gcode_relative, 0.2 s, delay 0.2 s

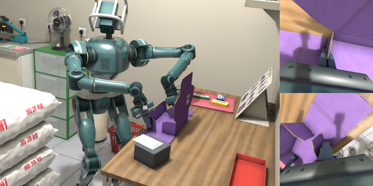R 569 -13 885, 15 36 -92, 0 -93 -37, 0. L 489 246 868, 38 24 -89, 55 -83 1, 2. Base. Camera 1725 -811 1569, -79 50 -34, 51 86 8

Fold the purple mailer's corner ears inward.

T1 G91 G1 X-20.0 Y14.4 Z-5.5 A-2.4 B4.1 C2.1 S1.2
T2 G91 G1 X0.0 Y0.0 Z0.0 A0.0 B0.0 C0.0 S0.0
